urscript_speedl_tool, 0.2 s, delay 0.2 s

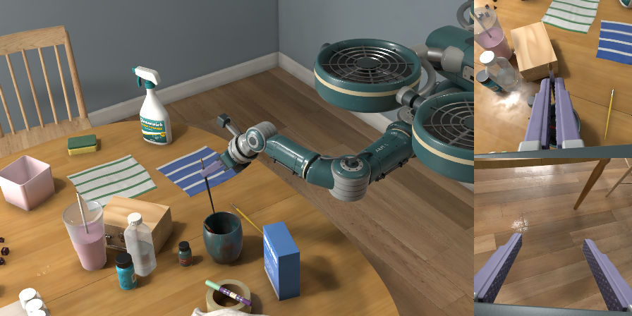R 444 1113 1703, -71 70 -4, -17 -12 98, 80. L -126 983 1368, -61 68 41, 56 0 83, 5. Camera 1255, -3 57 82, 100 5 0

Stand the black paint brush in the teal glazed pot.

speedl(in_tool([0.000, 0.000, 0.000, 0.00, 0.00, 0.00]), a=5) # right
rq_move(0) # right
speedl(in_tool([-0.097, -0.001, 0.087, -0.05, -0.03, 0.00]), a=5) # left
rq_move(255) # left
